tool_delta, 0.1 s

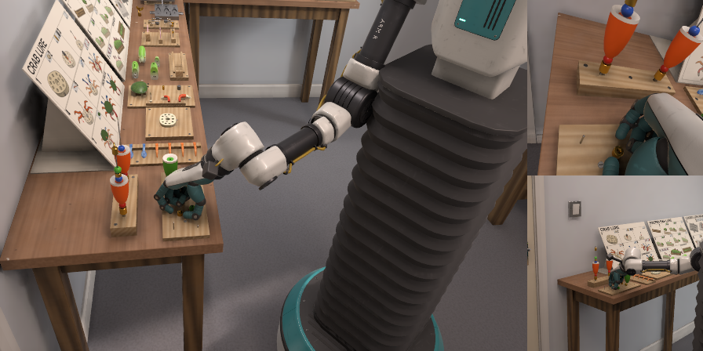R -118 683 688, -9 97 -25, -95 -1 31, 12, tips 18 28 106, 18 66 107, 6 43 74, -10 40 66, -22 39 60. Base. Camera 691, 6 62 78, 100 -10 0

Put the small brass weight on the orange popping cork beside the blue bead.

R499500502t499500500i500500500m500500500r500500499l500500500 B500500500
